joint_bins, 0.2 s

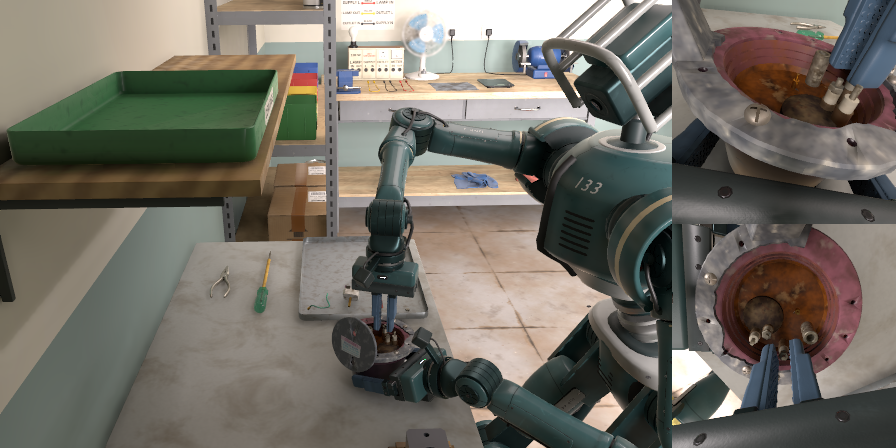R joints 101 12 -107 93 -80 75 7, 435 5 97, 0 0 -100, 94 -34 0, 13. L joints 1 26 -33 116 -151 28 -5, 449 35 24, 70 -65 -29, -68 -74 2, 99. Torso joints 352. Base. Camera 568 956 703, -4 -92 -39, -100 5 -1

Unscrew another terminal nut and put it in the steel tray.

130 127 125 127 130 125 202 29 128 128 128 128 128 128 128 206 128 128 128 128
